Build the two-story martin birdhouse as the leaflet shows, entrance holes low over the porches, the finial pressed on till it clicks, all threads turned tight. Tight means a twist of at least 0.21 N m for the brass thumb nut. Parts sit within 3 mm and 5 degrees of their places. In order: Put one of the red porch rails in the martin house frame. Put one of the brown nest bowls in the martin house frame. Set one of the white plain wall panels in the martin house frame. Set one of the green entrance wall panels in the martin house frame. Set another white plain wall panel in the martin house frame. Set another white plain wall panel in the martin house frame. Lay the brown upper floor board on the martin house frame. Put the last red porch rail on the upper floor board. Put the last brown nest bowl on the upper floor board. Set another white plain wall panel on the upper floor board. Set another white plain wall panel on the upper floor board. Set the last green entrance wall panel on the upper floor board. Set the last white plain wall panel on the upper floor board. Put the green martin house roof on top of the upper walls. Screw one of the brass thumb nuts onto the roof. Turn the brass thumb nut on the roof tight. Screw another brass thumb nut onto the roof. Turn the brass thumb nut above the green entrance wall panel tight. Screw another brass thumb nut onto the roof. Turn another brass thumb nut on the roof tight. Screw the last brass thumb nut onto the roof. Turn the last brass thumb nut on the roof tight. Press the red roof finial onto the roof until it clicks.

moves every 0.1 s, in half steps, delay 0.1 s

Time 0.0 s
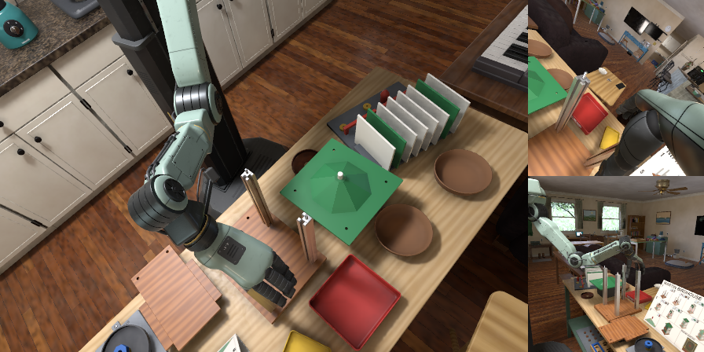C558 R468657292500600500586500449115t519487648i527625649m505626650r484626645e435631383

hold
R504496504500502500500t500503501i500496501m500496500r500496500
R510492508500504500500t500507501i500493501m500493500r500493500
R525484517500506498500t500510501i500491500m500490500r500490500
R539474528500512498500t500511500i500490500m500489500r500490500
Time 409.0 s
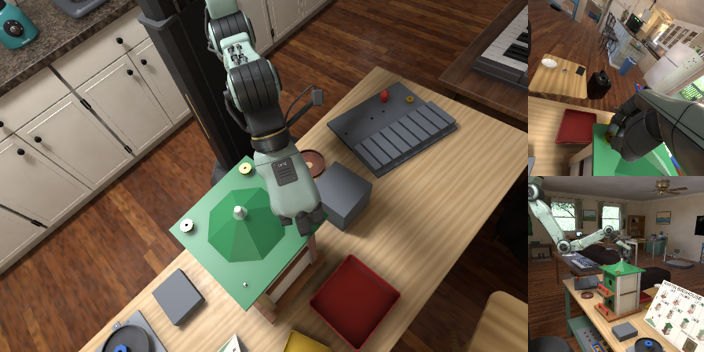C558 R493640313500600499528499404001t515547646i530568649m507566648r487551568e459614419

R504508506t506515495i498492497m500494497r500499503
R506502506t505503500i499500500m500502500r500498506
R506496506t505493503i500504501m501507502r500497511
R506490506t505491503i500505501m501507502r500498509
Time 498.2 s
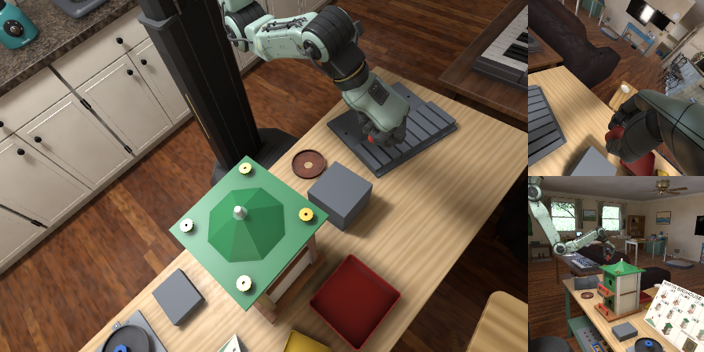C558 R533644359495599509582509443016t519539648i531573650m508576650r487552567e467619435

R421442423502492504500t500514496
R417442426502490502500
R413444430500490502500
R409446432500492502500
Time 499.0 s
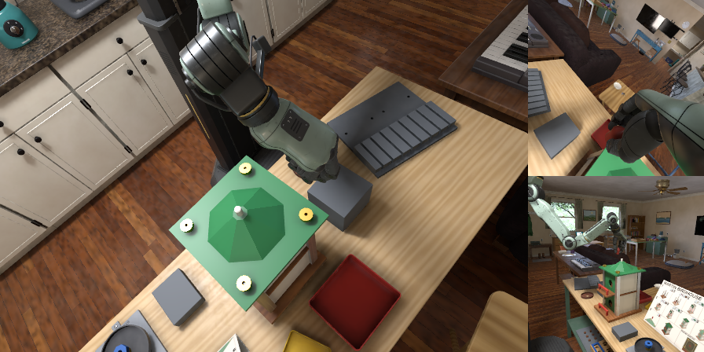C558 R491621325493599508589509455016t519539648i531573650m508576650r487552567e455605403

R390484447494494496500
R392492451492496494500
R406500460492496494500
R423504469494496496500
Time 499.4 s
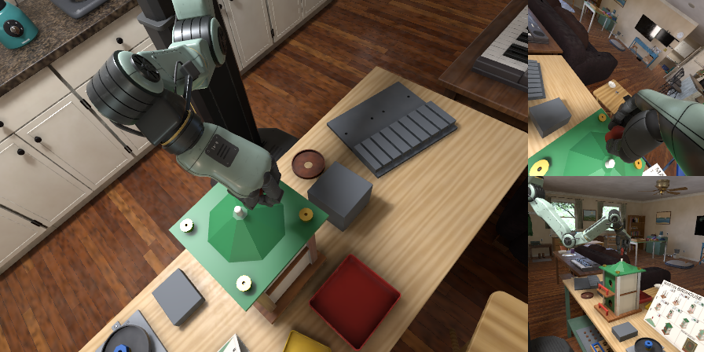C558 R468619314498600502591503459016t519539648i531573650m508576650r487552567e443600397

R447504480496498496500
R469502489496500498500
R488500497
hold
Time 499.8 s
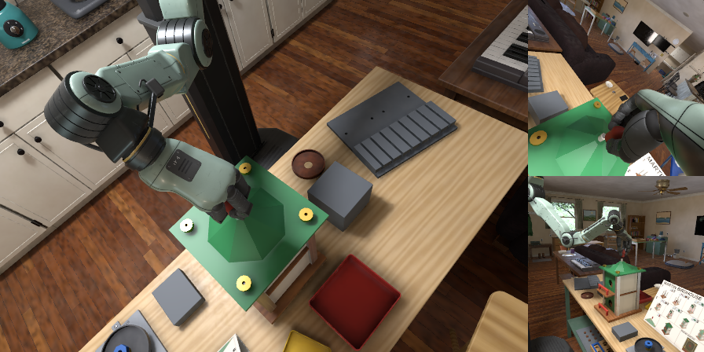C558 R460619311500600500591500460016t519539648i531573650m508576650r487552567e438599396

hold
hold
hold
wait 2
R506504504
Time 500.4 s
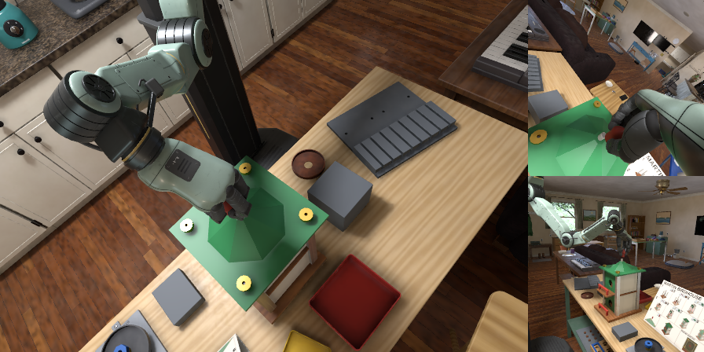C558 R460619311499600499591500459016t519539648i531573650m508576650r487552567e438599396

R510508508
R512512509502500502500
R512514507
R508516504
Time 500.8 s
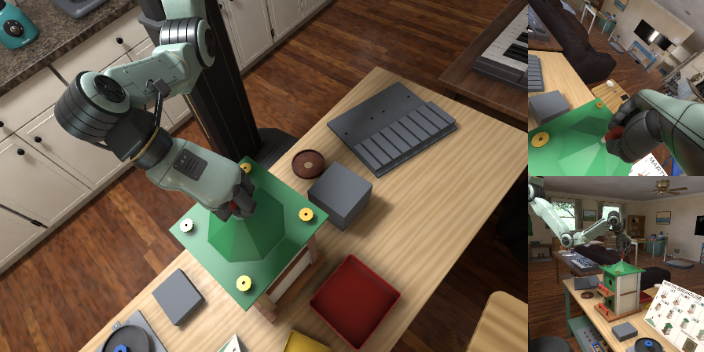C558 R462622313499600500591502459016t519539648i531573650m508576650r487552567e440600398

R502514502
R500512500
R500512500
hold
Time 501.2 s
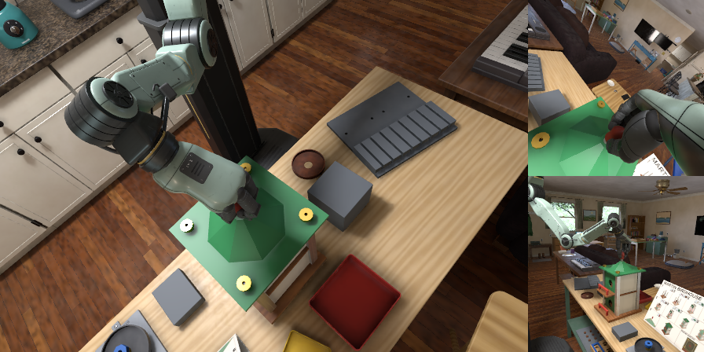C558 R462624313499600500591501459016t519539648i531573650m508576650r487552567e440601399

hold
hold
hold
hold
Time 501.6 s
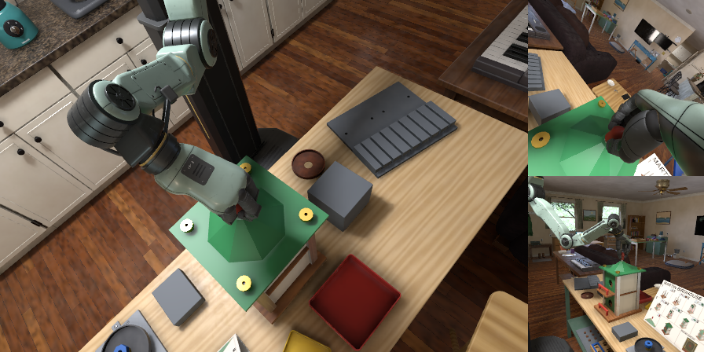C558 R462625313499600500591501459016t519539648i531573650m508576650r487552567e440601399

R500504502t501523492i498489497m499486494r500499501
R500508502t503534486i497484494m499481491
R500510500t504535485i497483494m499480490
R500512500t504535485
R500512500
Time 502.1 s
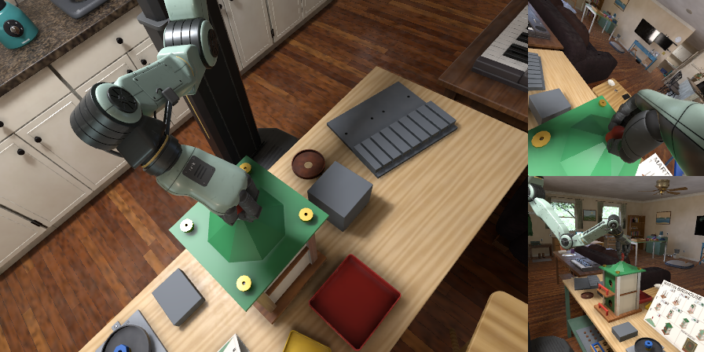C558 R462627313499600501591502460015t518540648i530572650m508575650r487551568e440602400

R500512500
R500514500
R500516500
R500522500
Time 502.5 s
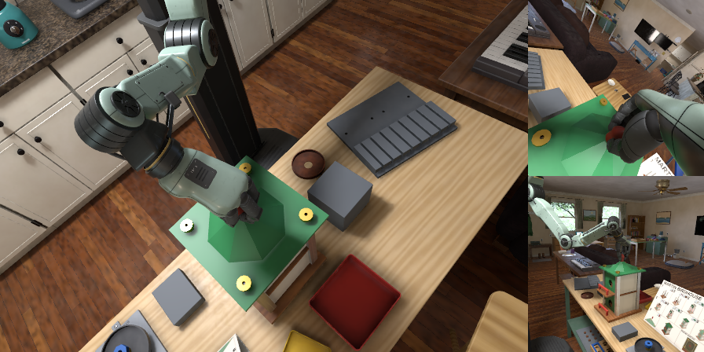C558 R462628313499600500591501459014t518540648i530571649m508575649r487551568e440602400

R500526498
R500528498t506536485i498484494m499482493r500501499
R498530498
hold
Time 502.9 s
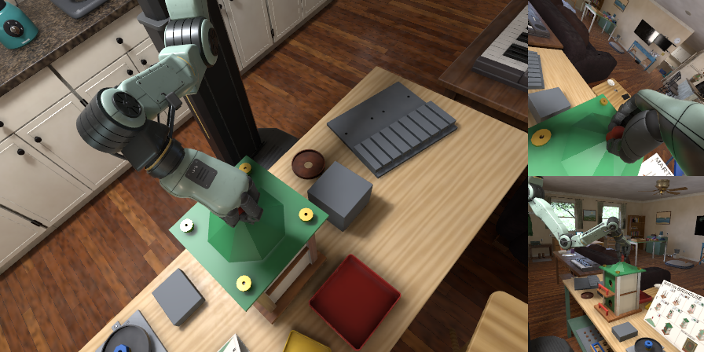C558 R462629313499600499591501459014t519540648i531571649m507574649r487552567e440603401

hold
R500522500
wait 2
R500518500
R500512500
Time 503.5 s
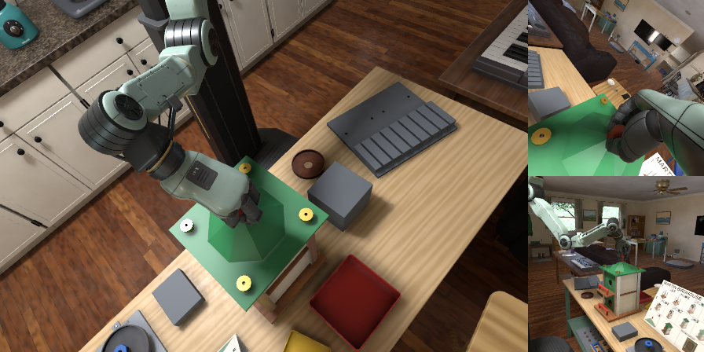C558 R462630313499600499591501459013t521540648i532571649m507573649r487552567e440603401

R500506500
R500502500
R500498500
R500494500
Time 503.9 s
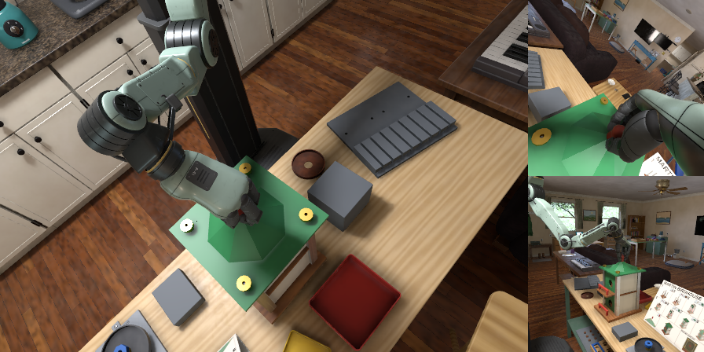C558 R462630313499600500591501459013t521540648i532571649m507574649r487552567e440603400

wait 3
R500498500t501519494i498492497m500491496
R500500500t500499500i500499500m500499500
Ri500501500m500501500
hold
Rt500500499i500501500m500501500
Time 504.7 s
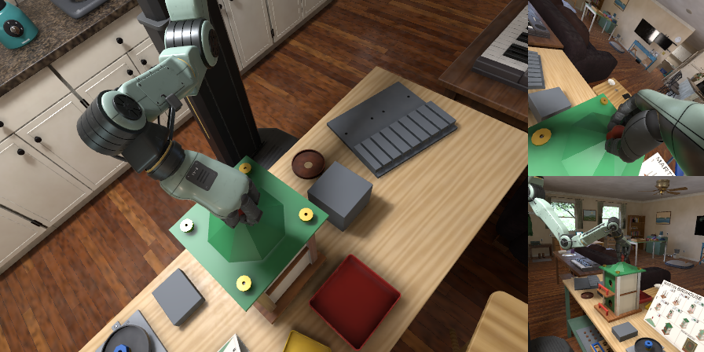C558 R462629313499600500591501459017t521537649i532572650m506575650r487552567e440602400

Ri500501500m500501500
Rt500496500i500505500m500505500r500500501
Rt499491500i500510500m501510500r500498505
Rt499489500i499512500m501512500r500498506
Rt499491500i499509500m501508500r500499506
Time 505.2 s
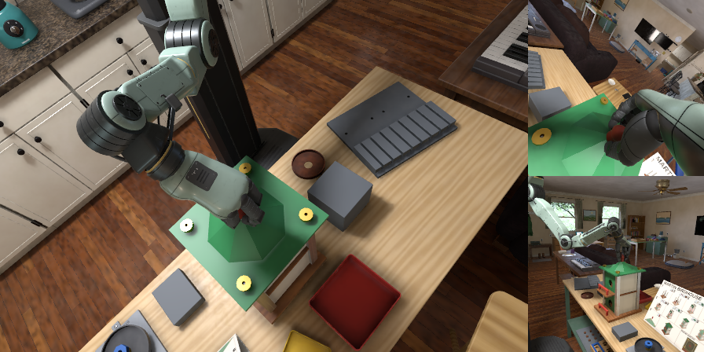C558 R462630313499600500591501459035t520530648i532582650m507585650r487550571e440602400

Rm501503500r500499507
Rt500499500m501499500r500499506
Rr500498505
R500492500498500500500r500499502
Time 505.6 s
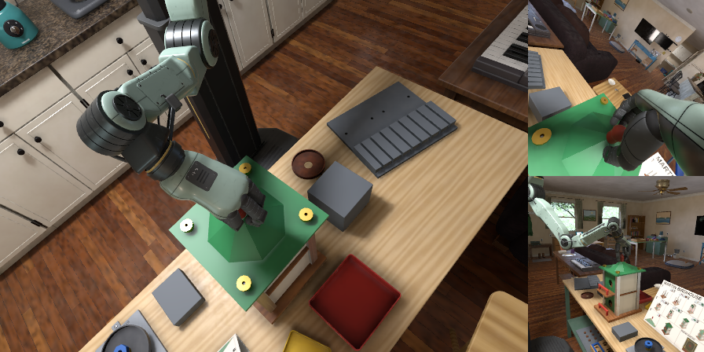C558 R462630313499600500591502459042t520526648i531587650m508587650r487549579e440602400

R500480502494500498500
R500462504490500498500
R500448506486500497500
R499444512482500497500
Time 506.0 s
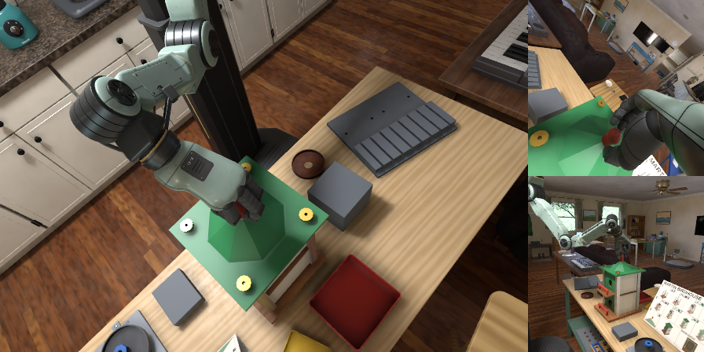C558 R462622313500600493591497460042t520526648i531587650m508587650r487548579e440603402

R497452520482500497500
R492464538482500497500
R489478559480500495500
R485484577478500495500
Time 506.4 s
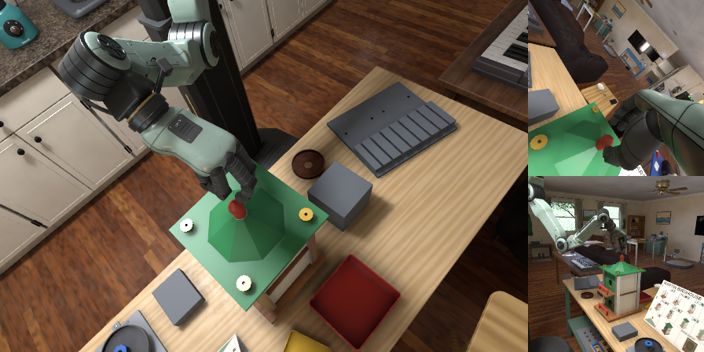C558 R461613321503597477591488461042t520526648i531587650m508587650r487548579e439610411

R484486587478500495500
R486488581480500495500
R489492567484498497500
R492496544488498499500
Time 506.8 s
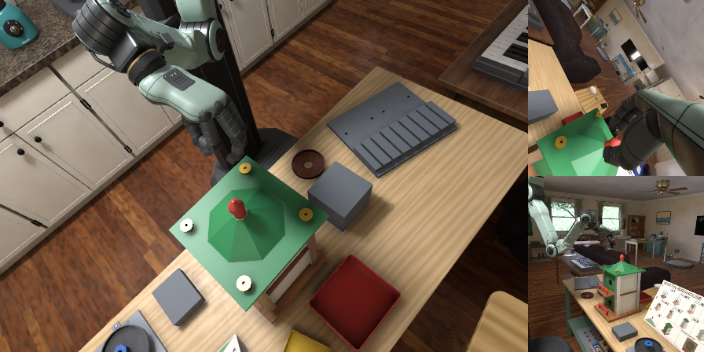C558 R458610337506592462591479463042t520526648i531587650m508587650r487548579e438619428

R495500524494500498500
R498502510
hold
hold
